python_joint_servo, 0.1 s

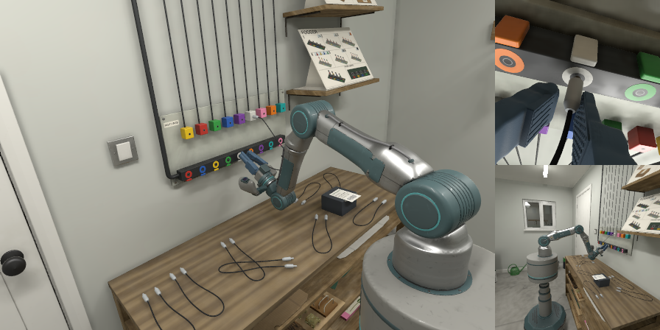R joints 15 66 93 -12 -104 5, 776 -155 308, 82 -2 57, 2 100 0, 19. Torso joints 247. Base. Camera -93 688 716, 67 -66 -35, -72 -68 -9
arm.servo_j([0.270, 1.145, 1.626, -0.207, -1.814, 0.095])
arm.gripper.move(0.019)
torso.move(0.247)
base.move(0.000, 0.000, 0.000)

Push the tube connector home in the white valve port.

arm.servo_j([0.270, 1.146, 1.624, -0.207, -1.812, 0.096])
arm.gripper.move(0.000)
